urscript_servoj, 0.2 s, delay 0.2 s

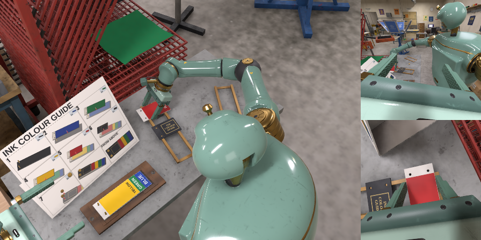R joints 66 66 -70 85 -98 67 -66, 538 -364 25, 27 42 -87, 85 -53 1, 69. L joints 73 60 -34 96 -50 106 -101, 387 228 439, -35 -93 -7, -90 36 -23, 110. Torso joints 312. Base. Camera 8 410 1201, 27 -53 -80, -89 -45 0
servoj([1.1451, 1.1445, -1.2229, 1.4889, -1.7172, 1.1652, -1.1600]) # right
rq_move(95) # right
servoj([1.2801, 1.0520, -0.5860, 1.6833, -0.8795, 1.8432, -1.7689]) # left
rq_move(0) # left
set_torso([0.312])
set_base([0.000, 0.000, 0.0000])

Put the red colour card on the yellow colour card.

servoj([1.1534, 1.1487, -1.2215, 1.4944, -1.7193, 1.1762, -1.1585]) # right
rq_move(118) # right
set_base([0.000, 0.000, -0.0001])
